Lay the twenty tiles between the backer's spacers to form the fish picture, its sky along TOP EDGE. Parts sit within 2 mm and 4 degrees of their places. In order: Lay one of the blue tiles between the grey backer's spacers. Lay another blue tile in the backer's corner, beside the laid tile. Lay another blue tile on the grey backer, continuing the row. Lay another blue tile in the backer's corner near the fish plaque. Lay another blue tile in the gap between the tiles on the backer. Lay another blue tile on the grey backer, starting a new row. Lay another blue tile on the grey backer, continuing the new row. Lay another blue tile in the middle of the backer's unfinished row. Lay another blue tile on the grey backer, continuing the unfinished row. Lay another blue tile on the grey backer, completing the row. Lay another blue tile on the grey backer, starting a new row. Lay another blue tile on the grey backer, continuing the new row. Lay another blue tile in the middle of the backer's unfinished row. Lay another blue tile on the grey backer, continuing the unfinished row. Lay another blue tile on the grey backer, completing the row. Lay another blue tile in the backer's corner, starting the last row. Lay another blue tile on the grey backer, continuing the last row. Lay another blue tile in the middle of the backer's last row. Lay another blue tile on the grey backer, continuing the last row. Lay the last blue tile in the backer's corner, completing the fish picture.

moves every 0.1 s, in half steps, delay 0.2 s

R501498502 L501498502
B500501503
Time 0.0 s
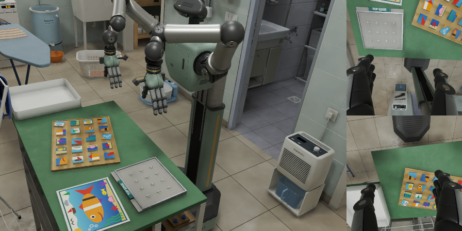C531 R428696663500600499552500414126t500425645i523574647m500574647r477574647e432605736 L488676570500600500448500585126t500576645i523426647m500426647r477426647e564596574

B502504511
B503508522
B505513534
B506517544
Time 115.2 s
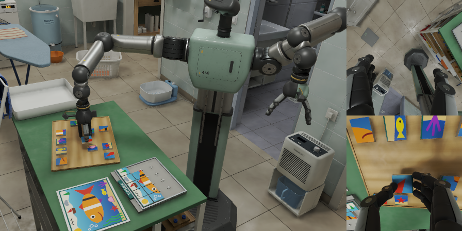C531 R410736584504599491468510594033t500476645i523526647m500526647r477527646e422643657 L621658530500600499402500520126t500576645i523426647m500426647r477426647e670579588

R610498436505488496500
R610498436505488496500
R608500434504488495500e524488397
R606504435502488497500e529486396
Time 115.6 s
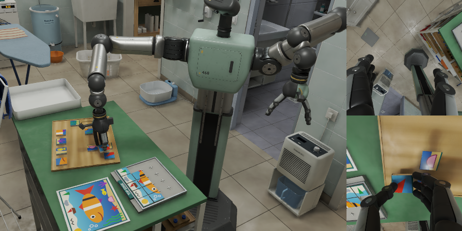C531 R436736568508600496458507591033t500476645i523526647m500526647r477526646e423640639 L621658529500600499402500520126t500576645i523426647m500426647r477426647e670579588

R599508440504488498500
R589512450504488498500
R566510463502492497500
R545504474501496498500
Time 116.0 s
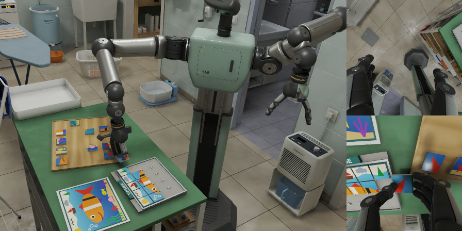C531 R459738553510599500450505587033t500476645i523526647m500526647r477526646e429638617 L621658529500600499402500520126t500576645i523426647m500426647r477426647e670578588

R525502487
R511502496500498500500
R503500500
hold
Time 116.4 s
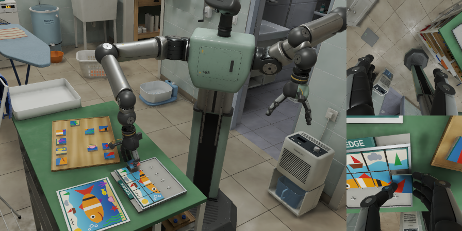C531 R470739547511599503447503584033t500476645i523526647m500526647r477526646e434639607 L622658529500600500402500520126t500576645i523426647m500426647r477426647e671578588

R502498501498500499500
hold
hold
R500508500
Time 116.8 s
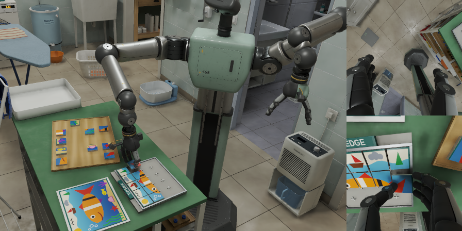C531 R471740547511599503446504584033t500476645i523526647m500526647r477526646e434639606 L622658529500600499402500520126t500576645i523426647m500426647r477426647e671578588

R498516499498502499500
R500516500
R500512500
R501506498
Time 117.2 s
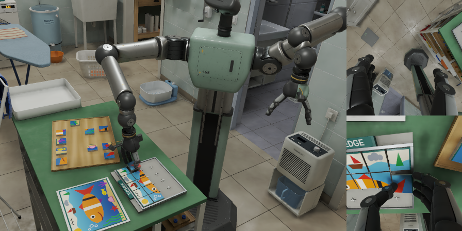C531 R471741546512599502446504584033t500476645i523526647m500526647r477526646e434640606 L622658529500600499402500520126t500576645i523426647m500426647r477426647e671578588

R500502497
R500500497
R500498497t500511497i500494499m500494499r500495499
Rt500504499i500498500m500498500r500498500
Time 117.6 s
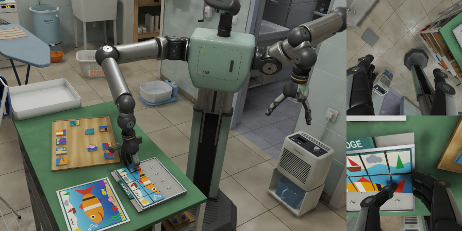C531 R470744546512599502447505585033t500476645i523526647m500526647r477526646e435641606 L622658529500600500402500520126t500576645i523426647m500426647r477426647e671578588

Rt500499500i500501500m500501500r500501500
hold
Rt500499500i500501500m500501500r500501500
Rt500498500i500501500m500501500r500502500
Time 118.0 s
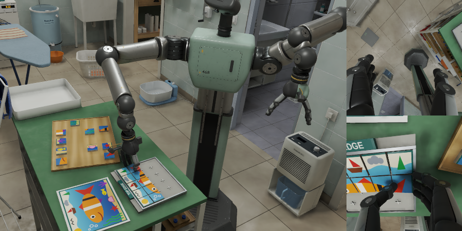C531 R470744545512599502447505585034t500475645i523527647m500527647r477527647e435641605 L622658529500600500402500520126t500576645i523426647m500426647r477426647e671578588

Rt500495500i500502500m500502500r500503500
Ri500501500m500501500r500502500
Rr500499500
Ri500499500m500499500
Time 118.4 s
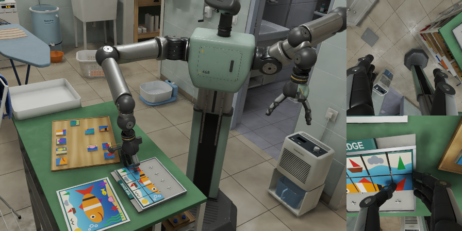C531 R470744545512599502447505585036t500474645i523528647m500528647r477528647e435641605 L622658529500600500402500520126t500576645i523426647m500426647r477426647e671578588

hold
hold
R500488503
R499474504499502502500
R489466514499512502500
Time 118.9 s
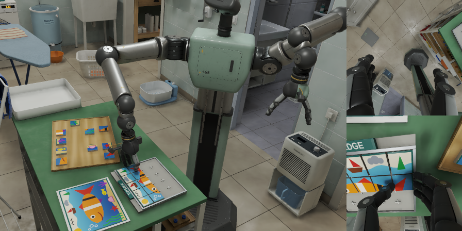C531 R470744545512599502447505585040t500470646i523528647m500528647r477528647e435641605 L622658529500600500402500520126t500576645i523426647m500426647r477426647e671578588

R475468529499524502500
R456472547497542500500
R440480562496558502500
R427490575498570503500
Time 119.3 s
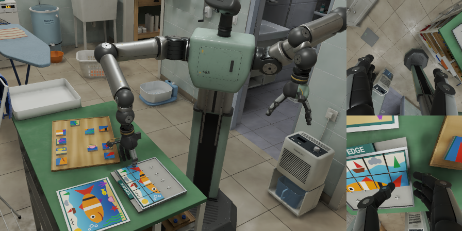C531 R467738548511599500455505589040t500470646i523528647m500528647r477528647e432639611 L622658529500600500402500520126t500576645i523426647m500426647r477426647e671578588

R421494580496576505500
R421498580498578506500
R422498582499578504500
R422498582501578506500
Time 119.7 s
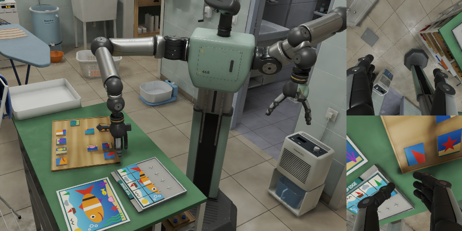C531 R454735560508599493496507600040t500470646i523528647m500528647r477528647e424640634 L621658530500600500402500520126t500576645i523426647m500426647r477426647e671578588

R423500580500578507500
R422502579501578506500
R422508579502576507500
R428516574502570507500
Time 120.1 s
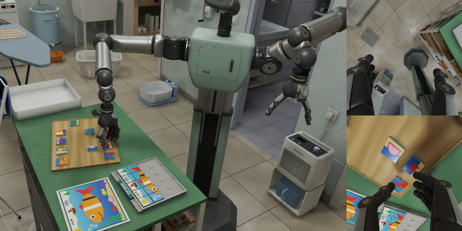C531 R434735580498599490558510581040t500470646i523528647m500528647r477528647e422642656 L621658529500600500402500520126t500576645i523426647m500426647r477426647e670578587

R438522564502564504500
R452520549503548502500
R469516534503532502500
R484510518500518503500
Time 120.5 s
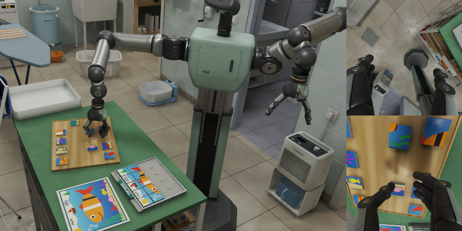C531 R420738594491599493589511544040t500470646i523528647m500528647r477528647e424643669 L621658530500600500402500520126t500576645i523426647m500426647r477426647e670578587

R494504508500508503500
R499500504e501506498
R502500504500500500500e503508500
hold
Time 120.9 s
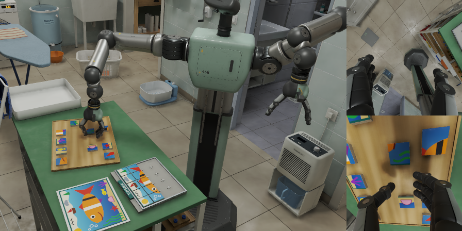C531 R413742600489599497596512524040t500470646i523528647m500528647r477528647e424643670 L621658529500600500402500520126t500576645i523426647m500426647r477426647e670578587

hold
hold
hold
hold
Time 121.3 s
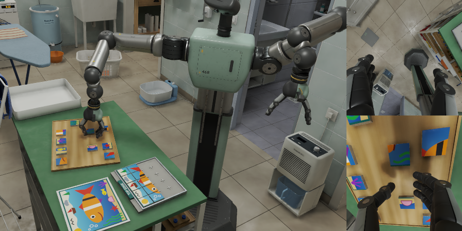C531 R413742601489599497596512524040t500470646i523528647m500528647r477528647e424644671 L621658530500600499402500520126t500576645i523426647m500426647r477426647e670579587

hold
R503496500
R504496501
hold
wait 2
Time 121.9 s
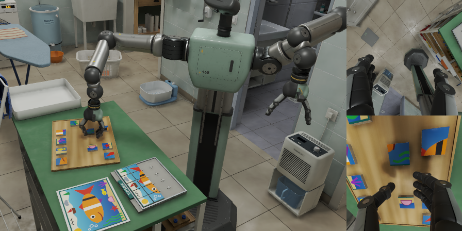C531 R413742600489599497596512524040t500470646i523528647m500528647r477528647e424644671 L621658529500600500402500520126t500576645i523426647m500426647r477426647e670579587

R499484514
R492474530
R487482550
R484500563
R485510556
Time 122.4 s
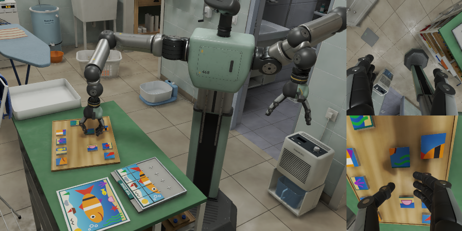C531 R413740602489599497596512524040t500470646i523528647m500528647r477528647e425645674 L621658529500600500402500520126t500576645i523426647m500426647r477426647e670579587

R488512539
R494510521e506506512
R500508510e504510505
Re500504497
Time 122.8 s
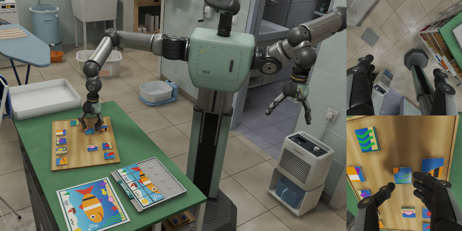C531 R409740614489599497596512524040t500470646i523528647m500528647r477528647e429645684 L621658530500600499402500520126t500576645i523426647m500426647r477426647e670579587

hold
R504498505
hold
hold
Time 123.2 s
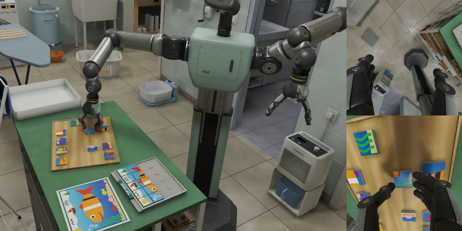C531 R408742616489599497596512524040t500470646i523528647m500528647r477528647e429646685 L621658529500600500402500520126t500576645i523426647m500426647r477426647e670578587

hold
R502506501500502500500
R500516503
R500518503
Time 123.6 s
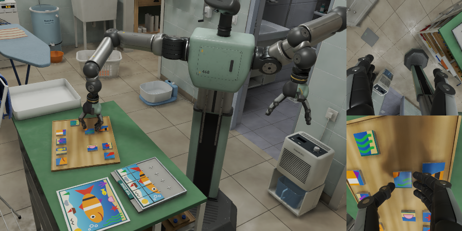C531 R408742616489599497596512524040t500470646i523528647m500528647r477528647e429646685 L621658530500600499402500520126t500576645i523426647m500426647r477426647e670578587

R500516503499500502500
R502510501
R502504501t500503500i500498500m500497500r500498500
R502502501t500506500i500494500m500494500r500495500
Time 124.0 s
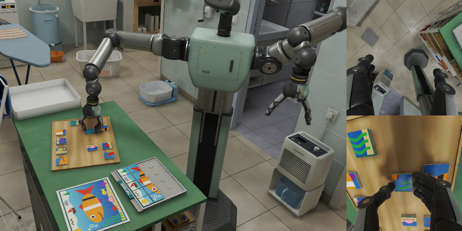C531 R408746616488599497597512523040t500470646i523528647m500528647r477528647e429646684 L621658529500600500402500520126t500576645i523426647m500426647r477426647e670578587

hold
Rt500507500i500499500m500499500r500501500
Rt500507499r500501500
Rt500505498i500497499m500496499r500497499
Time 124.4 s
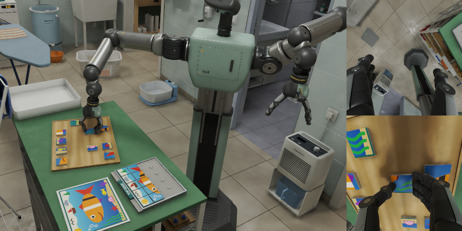C531 R408747616488599497597512523034t500473646i523525647m500525647r477525647e429646684 L622658530500600499402500520126t500576645i523426647m500426647r477426647e670578587

Rt500508497i500492498m500492498r500494499
Rt500513495i500490497m500489497r500492498
Rt500514495
Rt500515495m500491498
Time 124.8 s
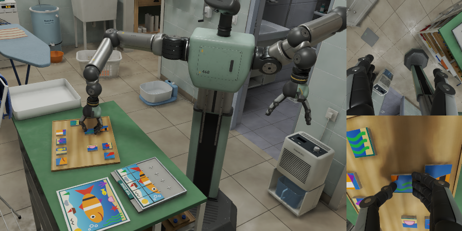C531 R408747616488599497597513523033t500474645i523524647m500525647r477525647e429646684 L621658529500600500402500520126t500576645i523426647m500426647r477426647e670578587

Ri500492498m500492498r500494499
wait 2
R502486501
R504472501
R515458487
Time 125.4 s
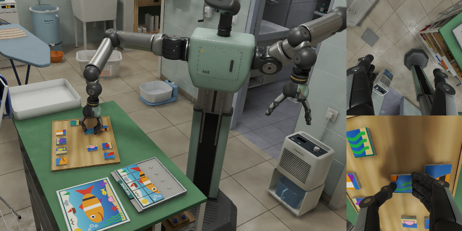C531 R408747616488599497597513523033t500474645i523524646m500524647r477524646e429646684 L621658529500600499402500520126t500576645i523426647m500426647r477426647e670578587

R532452472500498500500
R553458447498494499500
R571472431498492499500
R583484418500492497500
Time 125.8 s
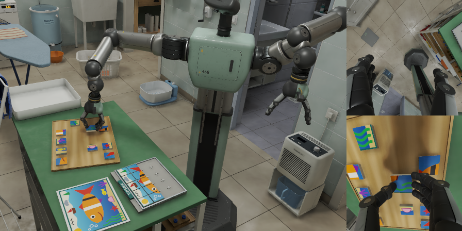C531 R412738611488599496596512524033t500474645i523524646m500524647r477524646e428645684 L621658530500600499402500520126t500576645i523426647m500426647r477426647e670578587

R589494410500492497500
R592498407497492498500
R592500409497492498500
R594498411498492496500
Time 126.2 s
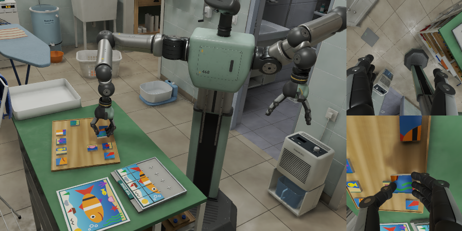C531 R430736593490599495595511530032t500474645i523524646m500524647r477524646e423643667 L621658529500600500402500520126t500576645i523426647m500426647r477426647e670578587

R592498409498490496500e504490377
R591498408497490498500e514490377
R591498408497492498500e522494376
R591498408497492498500e534496380
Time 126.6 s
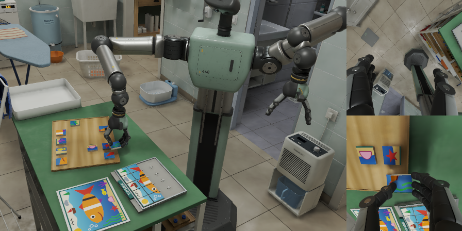C531 R450736572493599493593509536032t500474645i523524646m500524647r477524646e422642642 L621658529500600499402500520126t500576645i523426647m500426647r477426647e670578587

R592498409497492498500e542496383
R592498409497492498500e548500388
R592498409498490496500e556500394
R591498408498490496500
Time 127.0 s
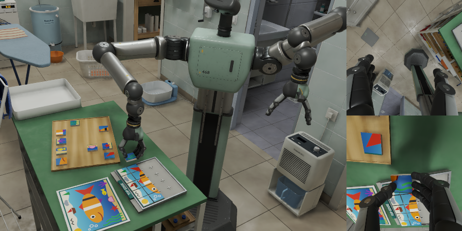C531 R470736552495599491591508541032t500474645i523524646m500524647r477524646e429641615 L621658529500600499402500520126t500576645i523426647m500426647r477426647e670578588

R589498410497492498500
R588502411497492498500
R588504411497492498500
R583508418497492498500
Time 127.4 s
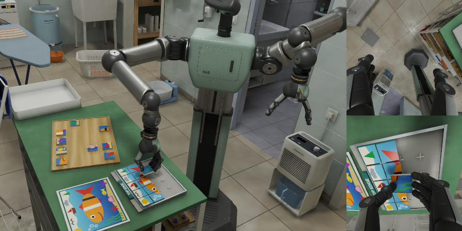C531 R490736531498599490588507547032t500474645i523524646m500524647r477524646e444641593 L622658529500600499402500520126t500576645i523426647m500426647r477426647e670578588

R573510428497492498500
R554510446497494498500e563506460
R537506465e548504471
R517502481498498499500e528500486
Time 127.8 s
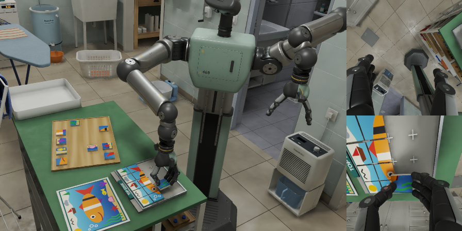C531 R508738514500599488585506552032t500474645i523524646m500524647r477524646e462644578 L622658529500600500402500520126t500576645i523426647m500426647r477426647e671578588

R508502493e513504493
Le494502495
hold
R497494500
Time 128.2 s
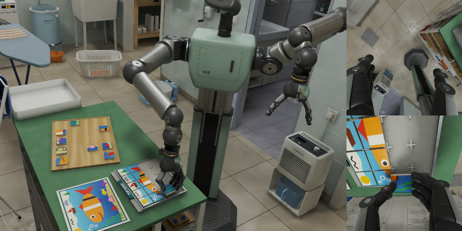C531 R512740510501599488584505553032t500474645i523524646m500524647r477524646e468644574 L622659529500600500402500520126t500576645i523426647m500426647r477426647e671578588

hold
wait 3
R498498503
R496498505
hold
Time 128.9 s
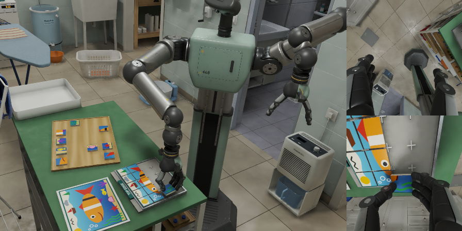C531 R511740510501599488585506553032t500474645i523524646m500524647r477524646e469644574 L622658529500600500402500520126t500576645i523426647m500426647r477426647e671579588

hold
hold
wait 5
R502508504498502499500
R504518508498502496500
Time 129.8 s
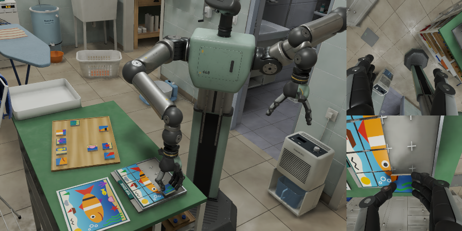C531 R511740510501599488585506553032t500474645i523524646m500524647r477524646e468644574 L622658529500600500402500520126t500576645i523426647m500426647r477426647e671579588

R502518507
R498512503
hold
R495502504
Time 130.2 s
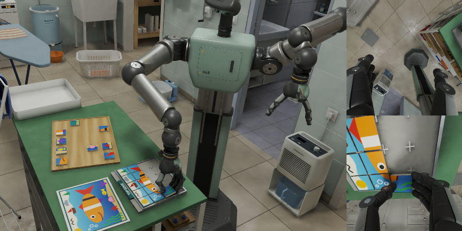C531 R512743510503599487585504552032t500474645i523524646m500524647r477524646e467646575 L622658529500600500402500520126t500576645i523426647m500426647r477426647e671579588

R495500504
R495500504t500512497i500495499m500494499r500495499
Rt500504499i500498500m500498500r500498500
R498496503t500499500i500501500m500501500r500501500
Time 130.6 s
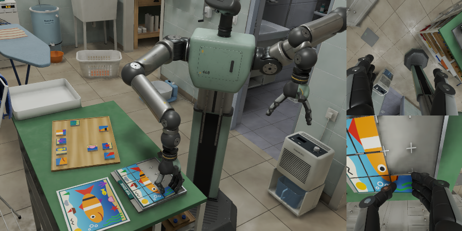C531 R511744510503599487585504552033t500474645i523524646m500524647r477524646e467646575 L622658529500600500402500520126t500576645i523426647m500426647r477426647e671579588

hold
Rt500499500i500501500m500501500r500501500
Rt500498500i500501500m500501500r500501500
Rt500497500i500503500m500503500r500503500
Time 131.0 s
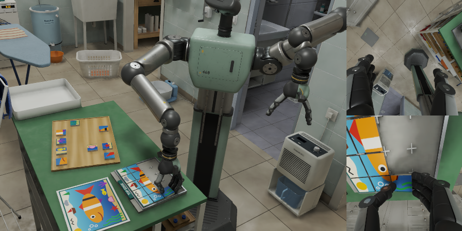C531 R511744511503599487585504552034t500473645i523525647m500525647r477525647e467646575 L622658529500600500402500520126t500576645i523426647m500426647r477426647e671579588

Rr500502500
hold
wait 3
R500488503
R496476505
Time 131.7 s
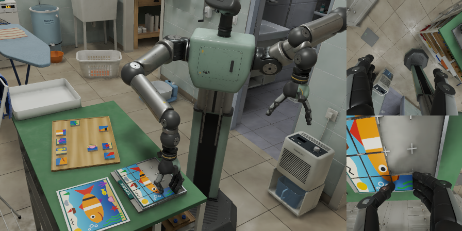C531 R510744511503599487585504552040t500470645i523528647m500528647r477527647e467646575 L622658529500600500402500520126t500576645i523426647m500426647r477426647e671579588

R481468508500494500500
R461468515502488501500
R433474524502480501500
R408482535500472503500
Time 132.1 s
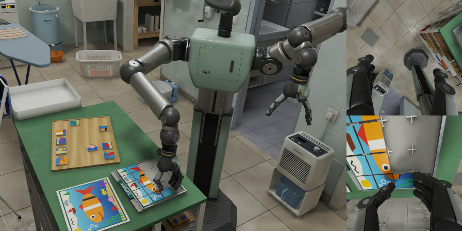C531 R510741511503599487585505553040t500470645i523528647m500528647r477527647e465644576 L622658529500600500402500520126t500576645i523426647m500426647r477426647e671579588

R391488540500466503500
R383494544502464504500
R380498544502464504500
R383500544500464503500e452486556
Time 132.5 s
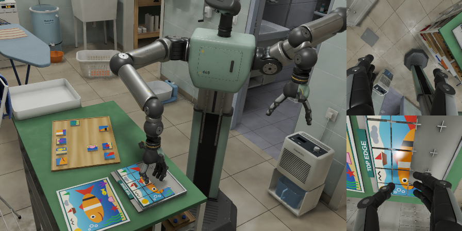C531 R491736517503599488572506569040t500470645i523528647m500528647r477527647e452640585 L622658529500600500402500520126t500576645i523426647m500426647r477426647e671579588

R382500543500462503500
R382498543499462504500
R383498544499464504500
R383496544499464504500
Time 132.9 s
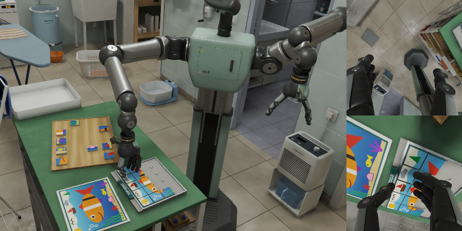C531 R468736526504599490553507585040t500470645i523528647m500528647r477527647e439637599 L622658529500600500402500520126t500576645i523426647m500426647r477426647e671578588

R383498544499462504500
R382498543499462504500
R383498541499464504500e486490532
R384498542499464504500e490494523
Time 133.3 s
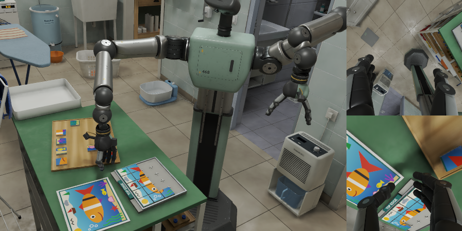C531 R438736536503599490524509597040t500470645i523528647m500528647r477527647e431636612 L622658529500600500402500520126t500576645i523426647m500426647r477426647e671578588

R384500542499462504500e491512518
R384508542498462503500
R396518541498466503500
R408518535498470503500e505524486
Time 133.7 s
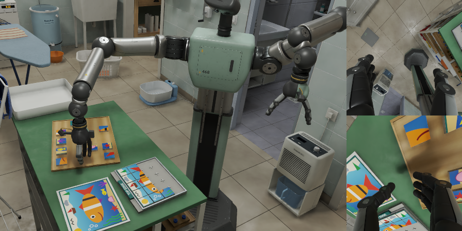C531 R415735544503599490499510600040t500470645i523528647m500528647r477527647e428636619 L621658529500600499402500520126t500576645i523426647m500426647r477426647e671578588

R431518528498476503500
R454514517498484503500
R474508511499492502500
R490506507499496502500
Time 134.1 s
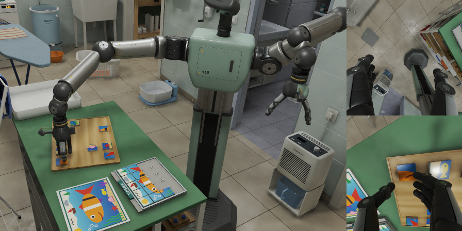C531 R393740552504599489476511596040t500470645i523528647m500528647r477527647e428641618 L621658529500600499402500520126t500576645i523426647m500426647r477426647e670579588

hold
hold
hold
hold
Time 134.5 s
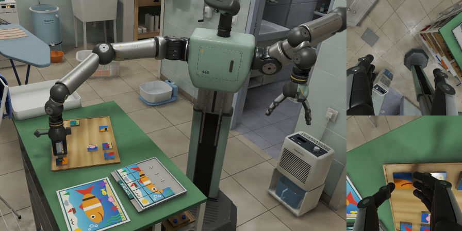C531 R387742553504599489469512594040t500470645i523528647m500528647r477527647e429642617 L621658529500600499402500520126t500576645i523426647m500426647r477426647e671579588

hold
R507496500
hold
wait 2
R503506502
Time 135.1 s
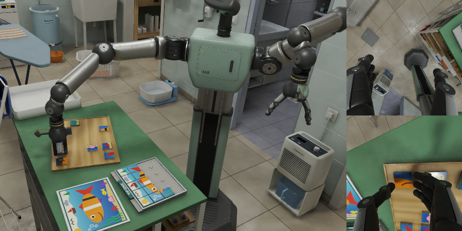C531 R388742553504599488470512594040t500470645i523528647m500528647r477527647e429642617 L621658529500600500402500520126t500576645i523426647m500426647r477426647e670579588

R503516502500498503500
R503518502
R503514502
R503508502
